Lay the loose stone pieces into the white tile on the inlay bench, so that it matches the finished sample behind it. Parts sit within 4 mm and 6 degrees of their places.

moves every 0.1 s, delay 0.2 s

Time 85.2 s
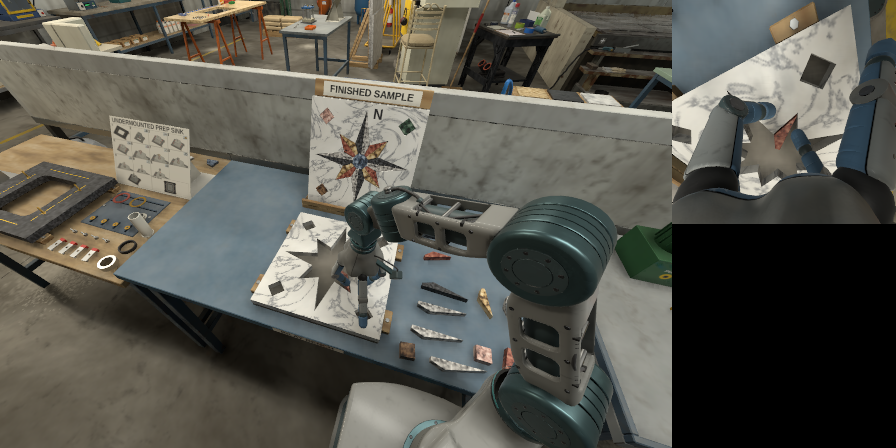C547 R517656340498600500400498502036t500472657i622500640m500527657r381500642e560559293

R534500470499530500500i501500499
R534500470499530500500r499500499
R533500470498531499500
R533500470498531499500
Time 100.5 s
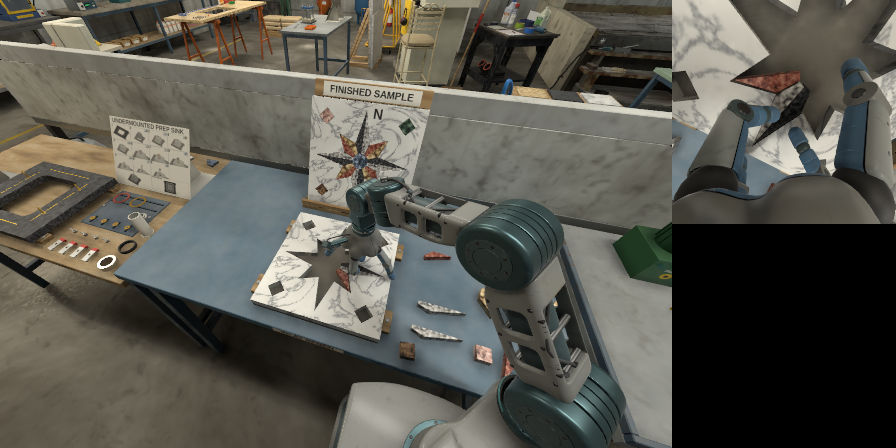C547 R518659358500600502542498591028t500477657i603500653m500524657r397500653e557568303

R536492490500512500500i512500491r489500492
R545495487500515500500i507500494r493500494
R550498486499516500500r495500496
R552500486499516500500i502500498
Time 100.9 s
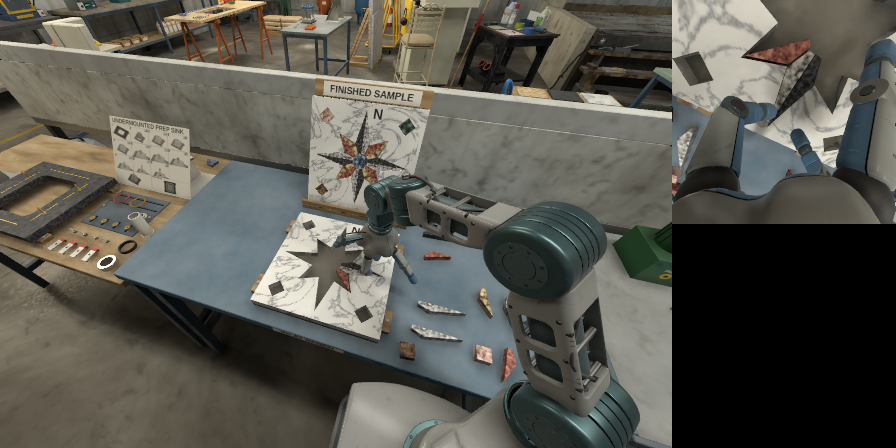C547 R530655355500600502554498584034t500473657i621500641m500527657r380500641e563564298

R552500486500517500500
R552500485500517500500
R553500485499517500500
R553500486499517500500
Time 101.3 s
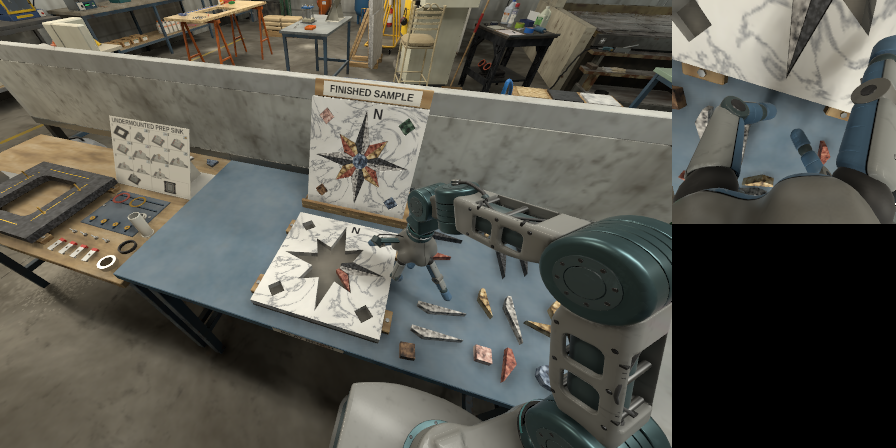C547 R552655348500600502574499568034t500473657i623500639m500527657r376500639e574559288

R552500486500516500500e519499478
R552500486500516500500
R552499485500517500500
R552500486499517500500
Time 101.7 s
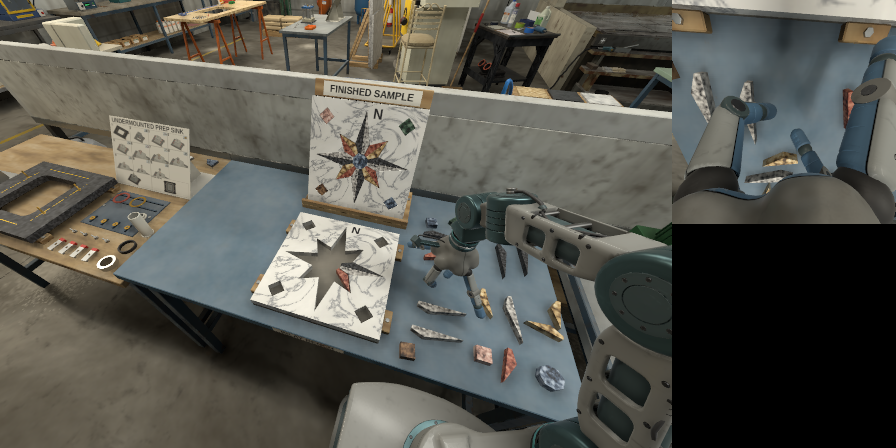C547 R575655342500600501588499547034t500473657i624500639m500527657r376500639e583557278

R552500486499517500500
R552500486500517499500
R552500486500516499500
R552500486500516500500
